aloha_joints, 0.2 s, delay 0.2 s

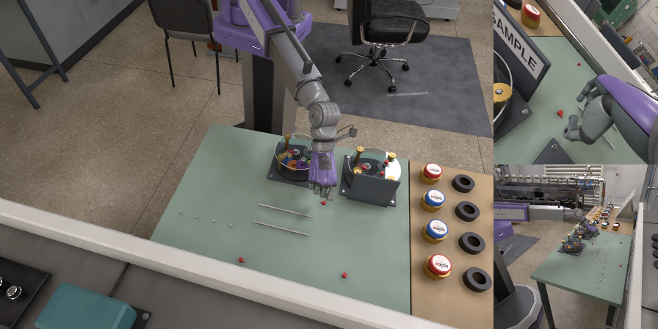R joints -51 82 194 -15 -48 26, 552 595 61, -1 0 -100, 85 53 -1, 13, tips 17 25 104, 17 70 106, 6 36 87, -9 31 79, -19 32 70. Torso joints 706. Base. Camera 1114 718 852, -52 -37 -77, -54 84 -4
[-0.897, 1.433, 0.194, -0.267, -0.838, 0.455, 0.14, 0.017, 0.025, 0.104, 0.017, 0.070, 0.106, 0.006, 0.036, 0.087, -0.009, 0.031, 0.079, -0.019, 0.032, 0.070, 0.706, 0.000, 0.000, 0.000]

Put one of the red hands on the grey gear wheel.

[-0.903, 1.370, 0.206, -0.306, -0.779, 0.516, 0.14, 0.016, 0.025, 0.104, 0.017, 0.070, 0.105, 0.006, 0.036, 0.087, -0.009, 0.031, 0.077, -0.018, 0.033, 0.070, 0.706, 0.000, 0.000, 0.000]
